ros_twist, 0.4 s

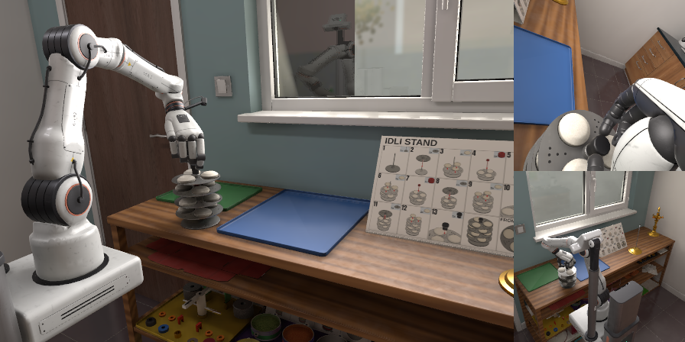R 513 -7 1005, 0 1 -100, -51 -86 -1, 17, tips 24 40 154, 25 94 156, 9 62 105, -14 57 93, -31 56 84. Base. Camera -398 -873 1312, 80 55 -25, 55 -83 -6

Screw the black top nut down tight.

twist: {linear: {x: -0.001, y: -0.004, z: -0.002}, angular: {x: -0.02, y: -0.01, z: 2.03}}
gripper: {position: 0.017}
thumb: {thumb_x: 0.000, thumb_y: 0.000, thumb_z: 0.000}
index: {index_x: 0.000, index_y: 0.000, index_z: 0.000}
middle: {middle_x: 0.000, middle_y: 0.000, middle_z: 0.000}
ring: {ring_x: 0.000, ring_y: 0.000, ring_z: 0.000}
little: {little_x: 0.000, little_y: 0.000, little_z: 0.000}
cmd_vel: {linear: {x: 0.000, y: 0.000}, angular: {z: 0.000}}
